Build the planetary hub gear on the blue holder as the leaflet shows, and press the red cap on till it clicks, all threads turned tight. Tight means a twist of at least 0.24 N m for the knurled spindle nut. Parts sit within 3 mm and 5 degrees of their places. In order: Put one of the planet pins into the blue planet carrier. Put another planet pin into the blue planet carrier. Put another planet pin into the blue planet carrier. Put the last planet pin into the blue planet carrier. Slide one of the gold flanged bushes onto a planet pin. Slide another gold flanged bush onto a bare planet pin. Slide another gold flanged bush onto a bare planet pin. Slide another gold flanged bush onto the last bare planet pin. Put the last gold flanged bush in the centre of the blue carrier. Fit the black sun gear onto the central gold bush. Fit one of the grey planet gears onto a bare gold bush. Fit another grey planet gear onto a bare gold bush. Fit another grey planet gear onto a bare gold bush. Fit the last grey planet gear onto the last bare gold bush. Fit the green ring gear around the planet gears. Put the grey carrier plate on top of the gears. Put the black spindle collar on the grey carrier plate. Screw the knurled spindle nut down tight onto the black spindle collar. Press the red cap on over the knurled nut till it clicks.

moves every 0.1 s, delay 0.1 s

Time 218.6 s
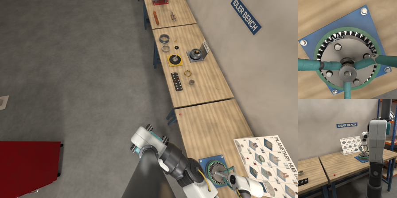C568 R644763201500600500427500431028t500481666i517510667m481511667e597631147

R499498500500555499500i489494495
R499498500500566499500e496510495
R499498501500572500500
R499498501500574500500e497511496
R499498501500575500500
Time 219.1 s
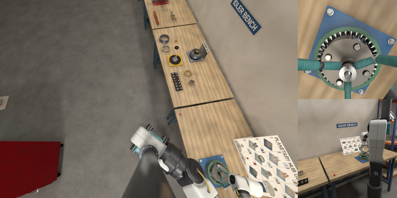C568 R644763201500600500400500502028t500481666i518510667m481512667e596634146

R499498501500576500500e497511496
R499498501500576500500
R499498502500576500500e497512496
R500498502500576500500i487495494m510491495
R500498502499576500500e497512496
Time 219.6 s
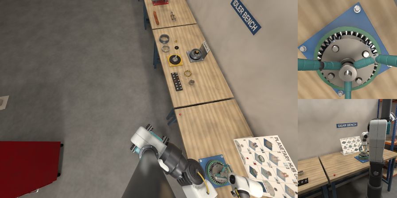C567 R644763201500600500450500587028t500481667i518510667m482512667e594637144

R500498502500576500500
R501498502500575500500e498511497
R501498501500575500500e497513497
R501499501499576500500
R501499501499576500500e498512497
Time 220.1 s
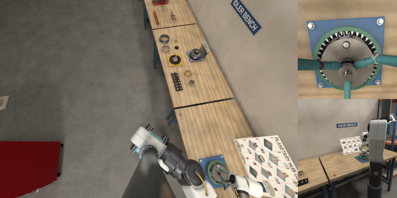C568 R644763201500600500549500587028t500480667i518510667m482511667e592641142

R501498501499576500500
R501498501500576499500e496513497
R501499500500576499500
R501499500500576499500e496512497
R501498500500576500500e495513496
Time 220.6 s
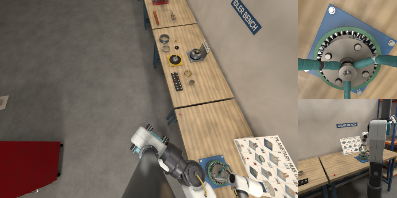C568 R644763201500600500600500503028t500480667i518510667m481510667e591645141

R501499500500576500500i488497494
R501499500500576500500e496515497
R501499499500576500500
R500498499500575500500e495513497
R500498499500571500500
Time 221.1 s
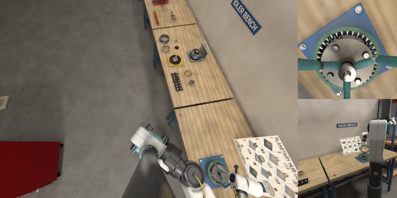C568 R644763201500600500553500415028t500480667i517510667m481510667e589650139

R500498499500565500500t500507496i492497496m509495495e496513497
R500499499500550500500t500502499i497499499m503498499
R499498500500532499500t500499500i501500500m500500501
R499499500500502500500t500499500i501501500m499500500
R499499500500473500500t500498500i502501500m499501500e503496502
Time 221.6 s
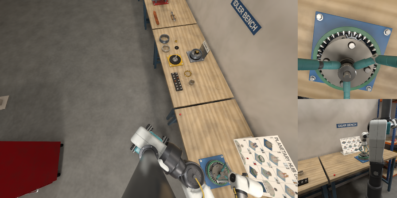C568 R644763201500600500484500401031t500478667i518511667m479511668e587654139

R499499501500449500500t500498500i502501500m498501500
R499499501500435500500t500495500i505502500m497503500e506490503
R499499501500428500500m497502499
R499499501500426500500m499501499e506489503
R499499500500425500500
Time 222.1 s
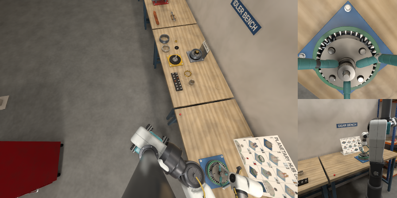C568 R644763201500600500553500415041t500473668i523513667m476513668e588651139

R499499501500424500500m501500500e505492503
R499498501500424500500
R498499501500424500500e506491504
R499499501500425500500
R499499501499425500500e508490505
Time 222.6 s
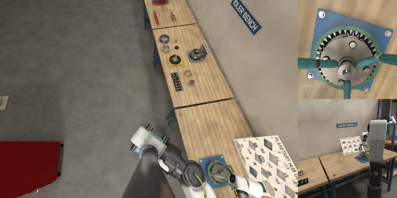C568 R644763201500600500600500503041t500473668i523513668m477513667e590646140

R499499501499424500500
R499499501499424500500e507493505
R499499501500424501500
R499499501500424501500e506492504
R499498500500424500500
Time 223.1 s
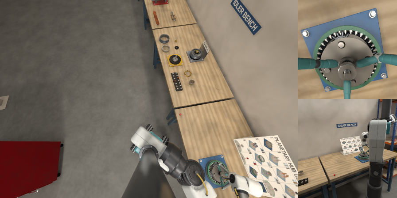C568 R644763201500600500549500587041t500473668i523513668m477513667e592642142

R499499500500425500500e505492504
R499499501500425500500
R499499501500425500500e506494505
R499499501500424500500
R499498501500424500500e506493505
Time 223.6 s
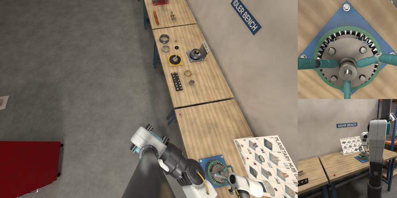C568 R644763201500600500451500587041t500473668i523513668m477513667e594638144

R499499500499424500500
R499499500500424500500e506494505
R499499501500424500500
R499499501500425500500e505494504
R498499501500429500500
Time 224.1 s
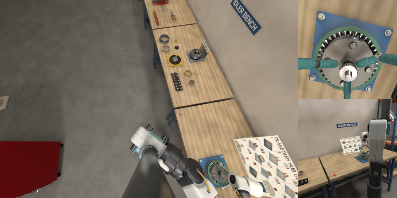C568 R644763201500600500400500502041t500473668i523513668m477513667e596634145

R499499501500436500500t500503500i498499500m503499500e505496504
R499499501500450500500t500505500i496497500m504498500
R499499500500465500500t500505500m504498500
R499499501500480500500t500505500i496497500m504497500
Rt500505500i496498500m500501500
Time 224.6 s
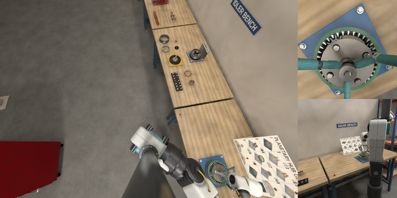C568 R644763201500600500425500434032t500478667i520511668m479512668e597632147

Rt500501500i499500500m501500500
R499499500t500503498i495498497m506498497
Rt500506496i492495495m510494495
hold
hold
hold
Rm509496496
R499497500
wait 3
R499498500500518500500t500507496i491495495m511494494
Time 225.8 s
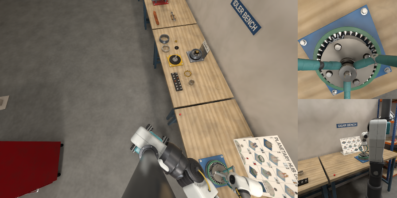C568 R644764201500600500428500430029t500480667i518510667m480511667e597632147

R499498500500537500500t500508496i490495495m512494494e498507497
R499498500500556499500t500509495i489495494
R499498500500567499500t500507497i490496496m510494495
R498498500500572499500t500505498i492497497m508495496e496509496
R498498500500574500500t500506497i491496496m510494495
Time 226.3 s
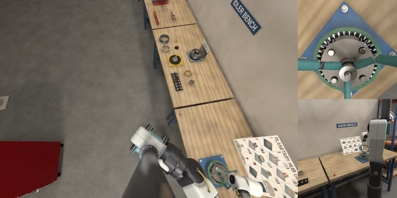C568 R644763201500600500404500472028t500481667i518510667m481511667e596633146

R499498501500575500500t500507496i490495495m511494494e496511495
R499498501500576500500t500508496i488494494m512493494
R499498501500576500500e496512495
R499498501500576499500t500508496i488495494
R500498501500576499500e496512496
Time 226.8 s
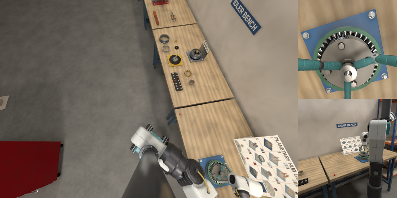C568 R644763201500600500426500567028t500481667i518510667m482511667e594636144

R500498501500576500500
R500498501500576500500e496512496
R500498501500576500500
R501498501500576500500e498511497
R501498501500575500500
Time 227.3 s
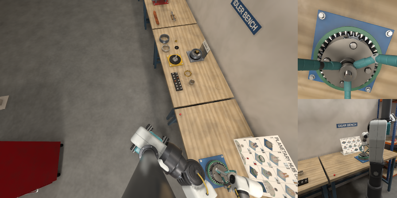C568 R643763201500600500520500598028t500481667i519510667m482511667e592640143

R501498501500575500500e497513497
R501498501499576500500
R501498500499576500500e497513497
R501498500500576500500i486497493m510493494
R501498500500576499500e495512496
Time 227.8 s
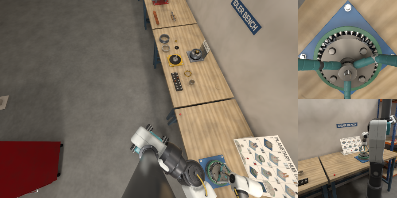C568 R644763201500600500594500533028t500480667i519509667m482511667e591644141

R501498500500576499500
R501498499500576500500e495515497
R501498499500576500500
R501498499500576500500e494514496
R500498499500575500500i488496494
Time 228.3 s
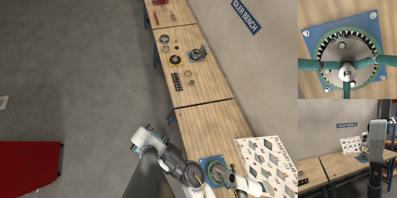C568 R644764201500600500577500436028t500480667i517510667m481510667e589649139

R500498499500571500500e495513497
R500498499500565500500t500507497i491497496m509496496
R500498499500551500500t500502499i497499499m503498499e496512498
R499498499500533499500t500499500i501500500m500500501
R499498499500503500500t500499500i501501500m499500500
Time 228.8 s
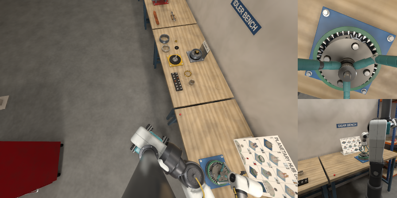C568 R644764201500600500494500400029t500480667i517510667m480510668e587653139

R499498499499476500500t500498500i502501500m499501500
R499499500499454500500t500498499i502502499m498501499e505493502
R499499501500442500500t500496499i504502500m497503499
R499499501500435500500t500496499m498502499e505490502
R499499501500433500500t500497500i502502501m499502500
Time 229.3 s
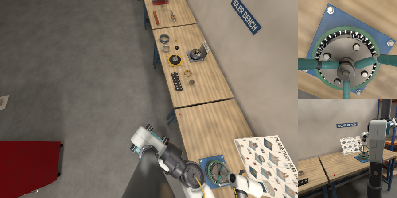C568 R644763201500600499521499402037t500475667i521512667m477511668e587652139

R499499501500432500500e505491503
R499499501500432501500t500501501i501501500
R498499501500432501500
R499498501500432500500e506491504
R499498501500432500500
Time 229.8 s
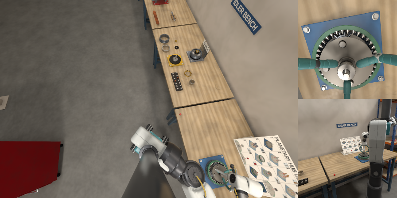C568 R644763201500600500591500458041t500473667i523514667m476513667e589647140

R499499501500432500500e505494503
R499499501500431501500
R499499501500431501500
R499499501500431500500e506491504
R499499501500433500500
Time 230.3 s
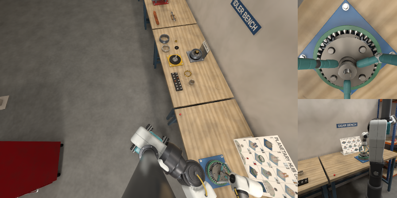C568 R644763201500600500588500548041t500473668i523514667m476513667e591643142

R499499501500436500500e505493503
R499499500500442500500t500503500i498499500m503499500
R499499500500454500500t500505500i496497500m504498500
R499499500500467500500t500505500m504498500e503497502
R499499501500481500500t500505500i496497500m504498500
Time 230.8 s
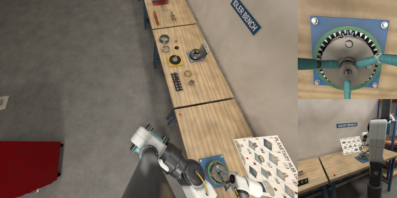C568 R644764201500600500523500597036t500476668i522513667m479512667e593640143

Rt500505500i501500500m504498500
Rt500500499m504498500
Rt500502498i497498498m502499498
Rt500506496i491495496m506496496
Rt500508496i489494495m507496495
